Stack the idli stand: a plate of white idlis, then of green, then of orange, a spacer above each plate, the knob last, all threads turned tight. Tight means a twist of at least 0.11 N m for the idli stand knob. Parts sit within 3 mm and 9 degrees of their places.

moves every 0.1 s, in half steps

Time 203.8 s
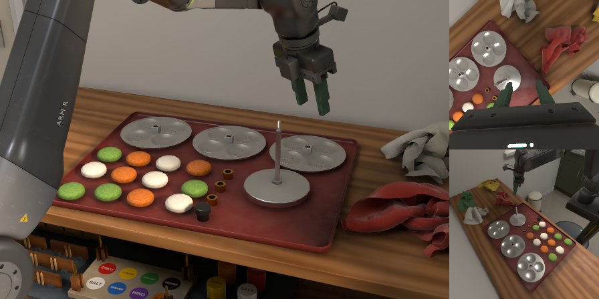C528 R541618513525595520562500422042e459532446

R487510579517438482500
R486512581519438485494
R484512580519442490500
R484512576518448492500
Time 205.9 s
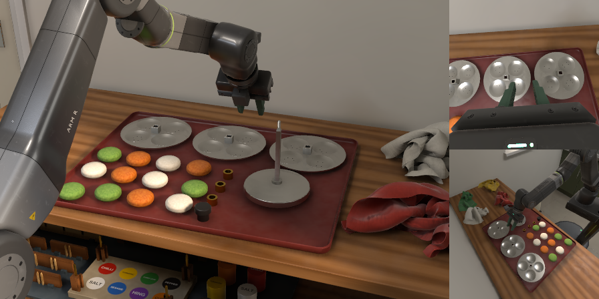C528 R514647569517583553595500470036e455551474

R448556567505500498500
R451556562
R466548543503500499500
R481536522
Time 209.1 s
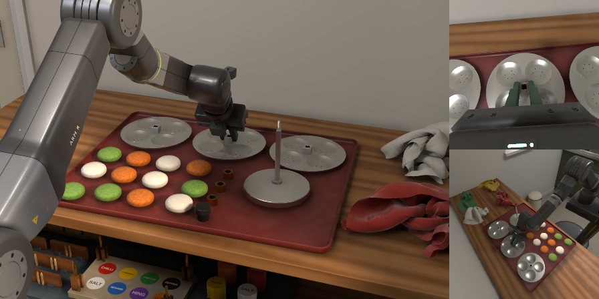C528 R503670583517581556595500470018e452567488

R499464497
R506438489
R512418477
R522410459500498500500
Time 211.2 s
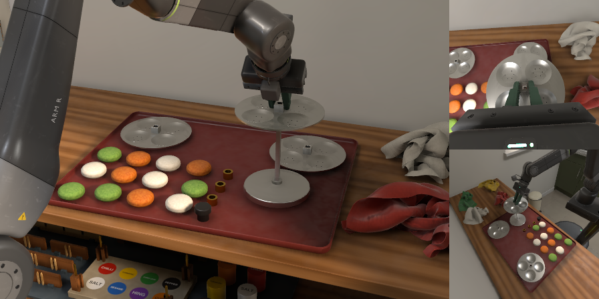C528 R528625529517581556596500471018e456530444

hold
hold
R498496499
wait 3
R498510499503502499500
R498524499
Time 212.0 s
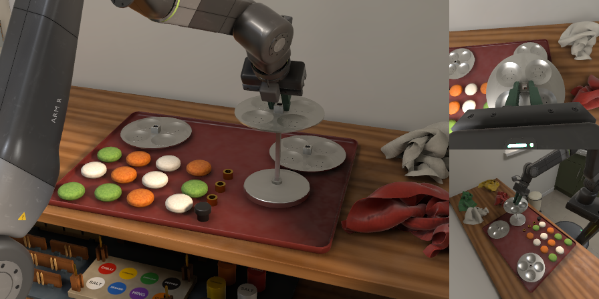C528 R528626530518580556595500470018e456530445

R498534499502502501500
R498540499
R499550497
R499558497
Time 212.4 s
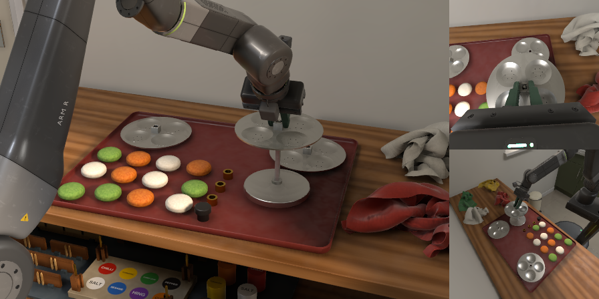C528 R528637530518580557595500469018e459533448

R499574497
R499584497
R498588499
R498580499
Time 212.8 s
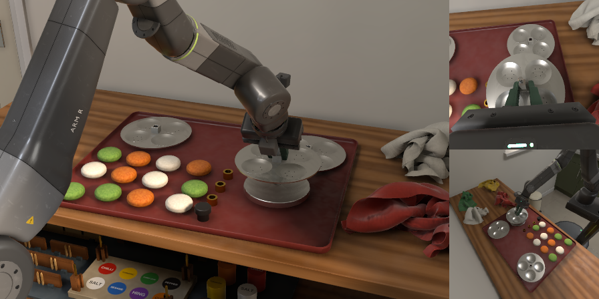C528 R528656530518580557595500469018e465540455

R499556497
R499532497
R499514497
hold
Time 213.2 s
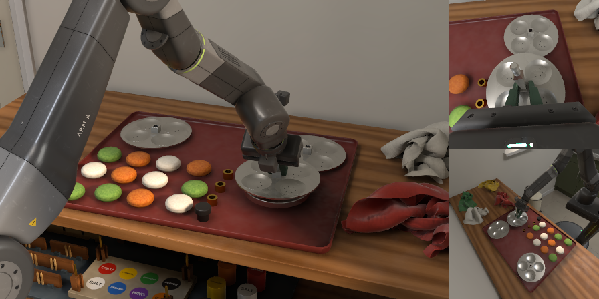C528 R528662530518580557595500469018e468544458

hold
R498498499500500500518
hold
hold
hold
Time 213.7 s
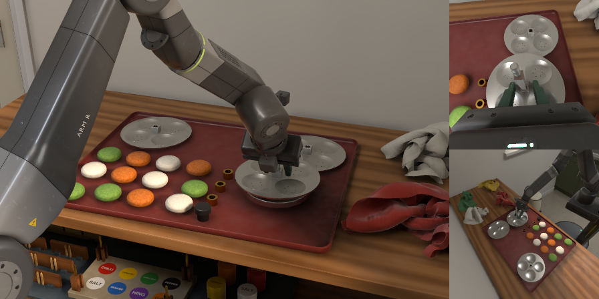C528 R528662530518580557595500469036e468544458

hold
hold
R496492491
R493480480500502500500
R480472466497504501512
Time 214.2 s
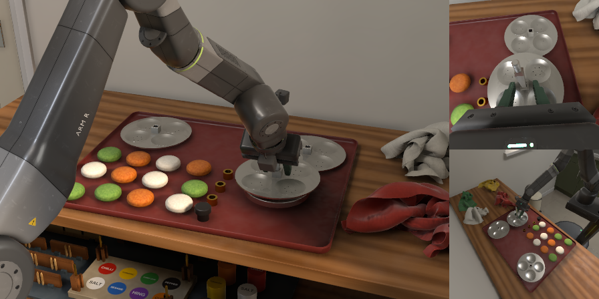C528 R527660528518580556595500469036e467543457

R459474453495506502500
R433480455492498502531
R406490468490482502500
R389500486487470502527
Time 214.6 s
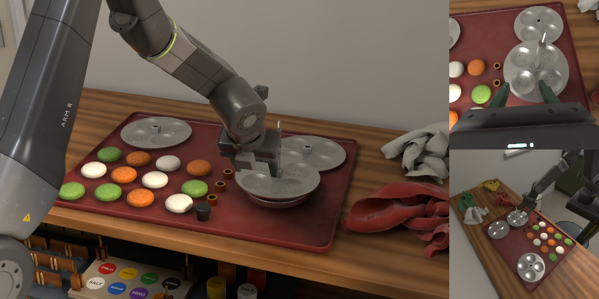C528 R513656519515584553596500472067e458535451

R384506506482464504500
R386508523476460503508
R389508533472456501500
R394508541470454500506
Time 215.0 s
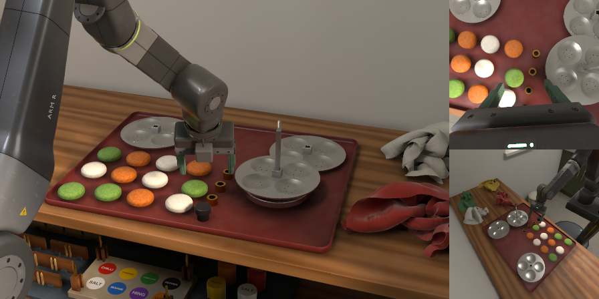C528 R488658524500592540600499502086e448533455

R401510545470452497500
R406510547469454495504
R415512545472458492500
R434516535479466493500
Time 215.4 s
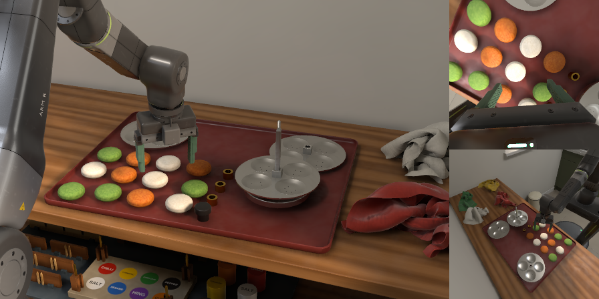C528 R467661534494599516593500537096e438538466

R461520522488478496500
R484518509495490497500
hold
R499500497
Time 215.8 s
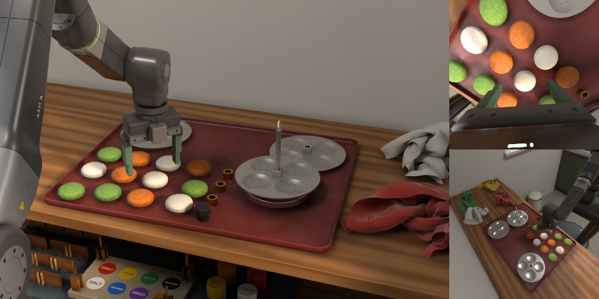C528 R462664538496600509589500546096e435542471

hold
hold
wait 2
R504500497
hold
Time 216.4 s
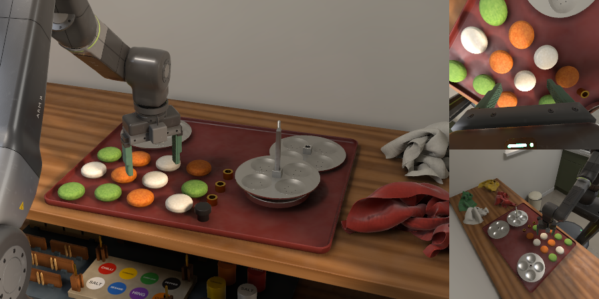C528 R462664537496600509589500546096e435542471

hold
hold
R501514498
R501530498502500501464
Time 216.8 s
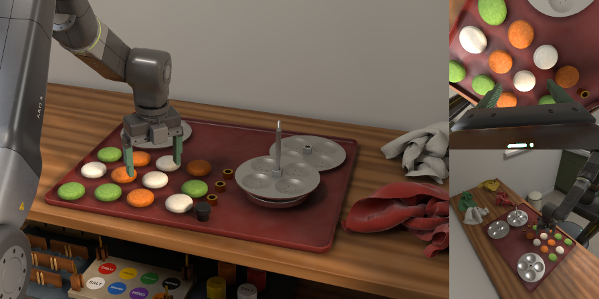C528 R462666537496600509589500546096e435543472

R503538499
R501534498
R499520497
hold
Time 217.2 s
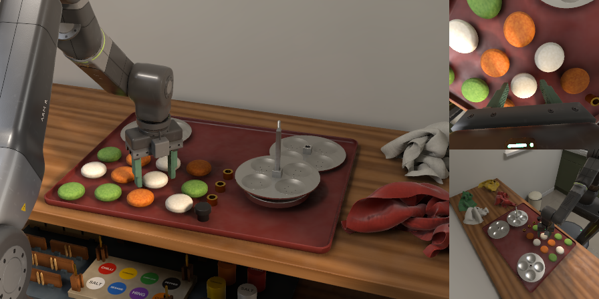C528 R462673537495599509589500546060e436546475

R501498498
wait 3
R499498497500500500497
hold
hold
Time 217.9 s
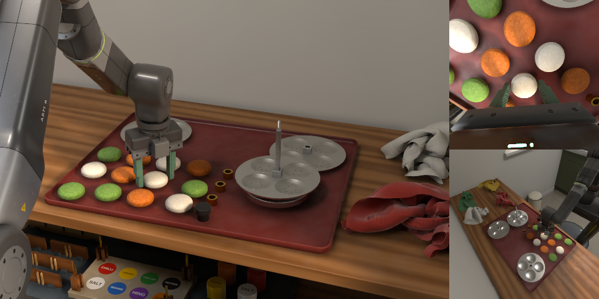C528 R462673537495599510589500546057e436546475

R501500498500500500497
hold
R501500498500500500497
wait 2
R501492498
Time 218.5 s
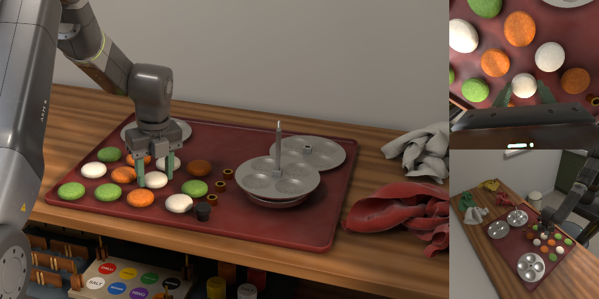C528 R462673537495599509589500546053e436546475

R501476498
R506460497
R515450492502500501500
R538452484504502502500
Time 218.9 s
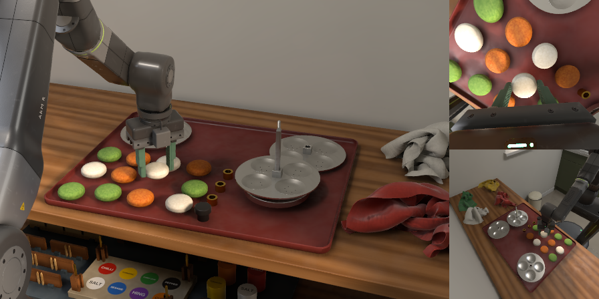C528 R464665537495599510589500546053e437542471

R565462471507504504500
R583474463509506505500
R591480462509506505500
R591482462509506505500
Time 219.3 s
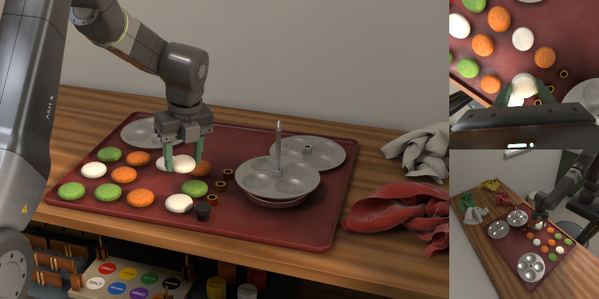C528 R481659530492598516591500542053e445538464

R591484462509506505500
R591484462508506502500
R591484462508506502500
R591486465508504502500
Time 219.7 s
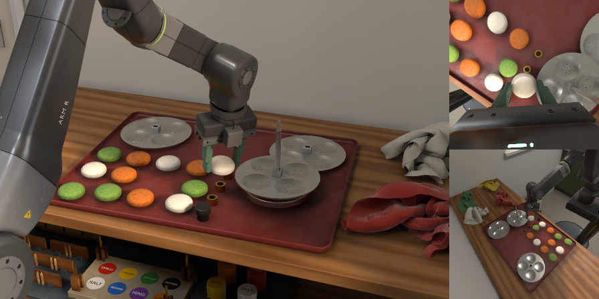C528 R501655522490597523592500538053e456538458

R594490469
R596496477498498499500
R597504484490492497500
R587514494483490493500
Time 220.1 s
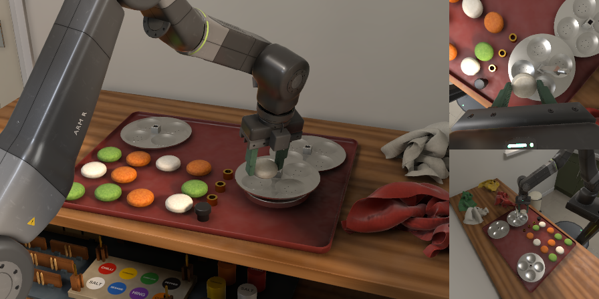C528 R522655517490597521591501540053e468544457

R569526503481488490500
R545534506483490489500
R519534503490496493500
R503524499496500498497
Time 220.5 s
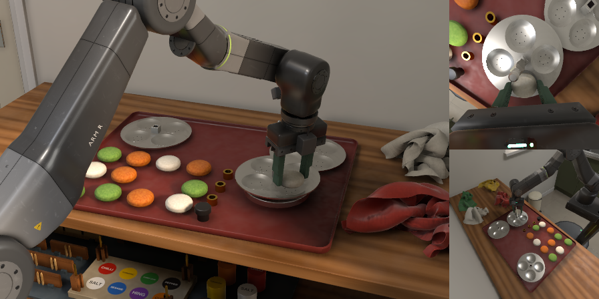C528 R533662518495599509589500546053e474553464

R499510497500500500496
R498500499501500498508
hold
hold
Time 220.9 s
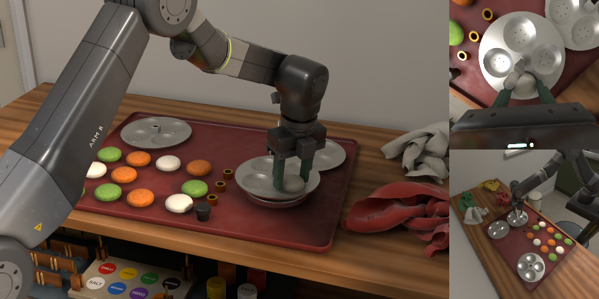C528 R533663518495599509589500546052e475554465

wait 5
R496498498
hold
hold
hold
R498500499
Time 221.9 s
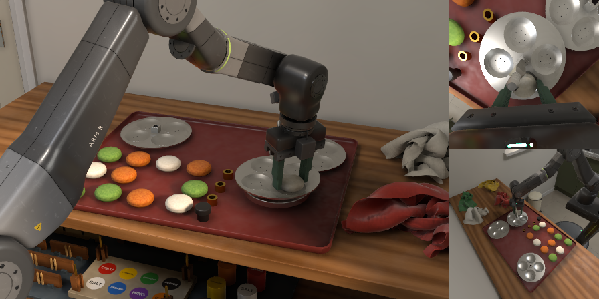C528 R533663518495599509589500546052e474554465

R498504499502500501511
hold
hold
hold
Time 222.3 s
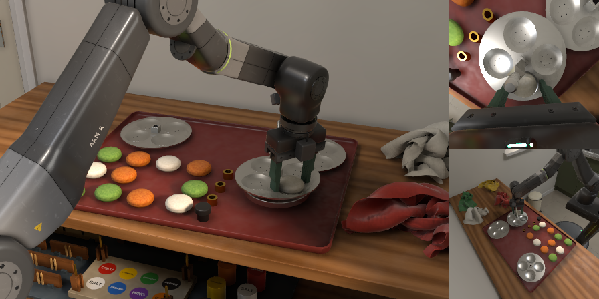C528 R533664518495599510589500546063e475554465

R499496497
R497482496
R496466498502500501503
R487452507507496504500
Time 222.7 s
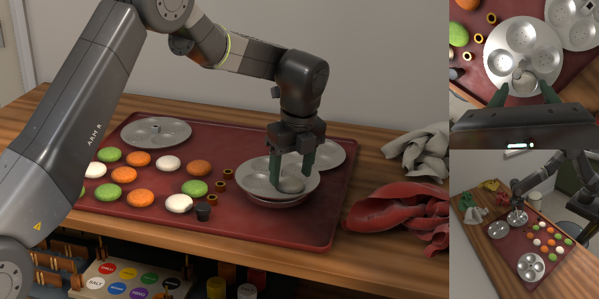C528 R533659518494599511589500547066e474552463

R479446518511492506510
R466448538505490503500
R452458556496490498506
R437474562492492494500
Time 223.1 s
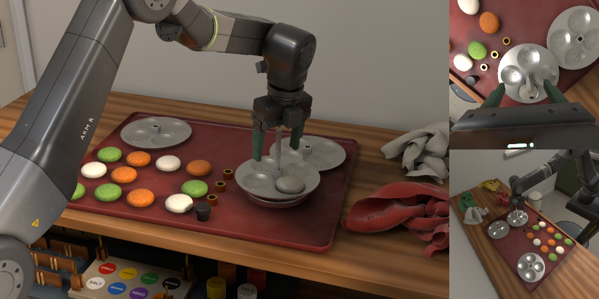C528 R524649528493599512585500553082e469549464

R428490559492494494504
R420504552491498495500
R415512545493502496503
R411518539495504497500
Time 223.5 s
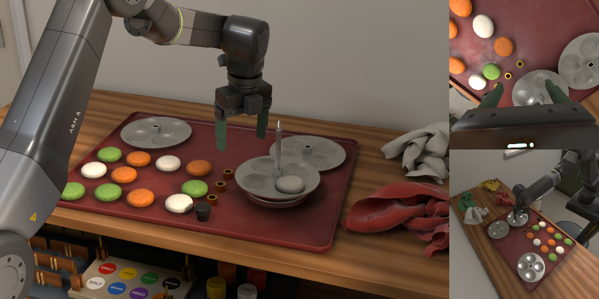C528 R506651539496600506585500553089e458549471

R410520536496506498503
R410522536496506498500
R410522536496506498500
R410524536496506498500
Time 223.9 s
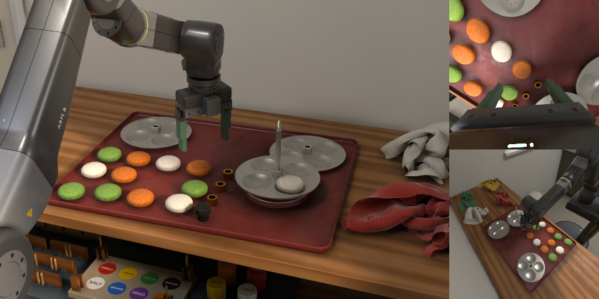C528 R486656548498600503587500549092e448550476

R411528534496504498504
R417530532496504498500
R428532529498504499500
R452530517
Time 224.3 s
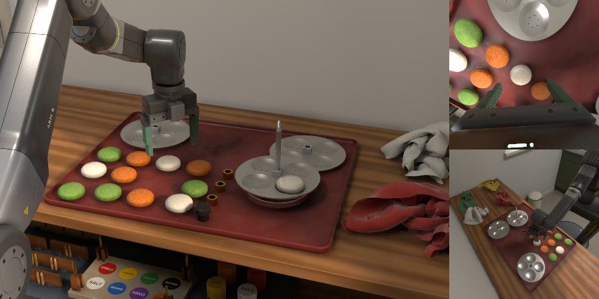C528 R469663555500600500588500547096e438554482

R477526508500502500500
R493514501
hold
hold
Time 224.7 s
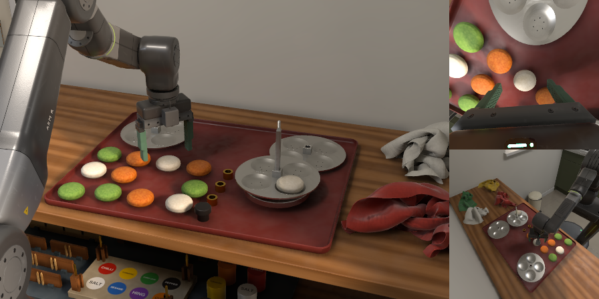C528 R467666555500600500589500546096e437556484

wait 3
R503500499
hold
hold
R502498496
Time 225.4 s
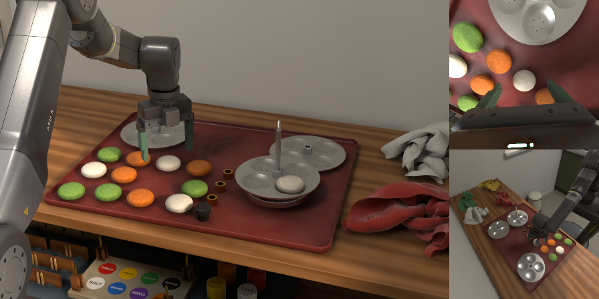C528 R468666556500600500589500546096e437556484

hold
hold
R501512498
R501526498500500500464
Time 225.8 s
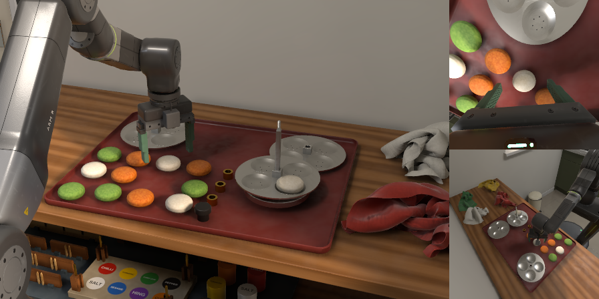C528 R468668555500600500589500546096e437556485

R501530498
R499526497
R499516497
hold
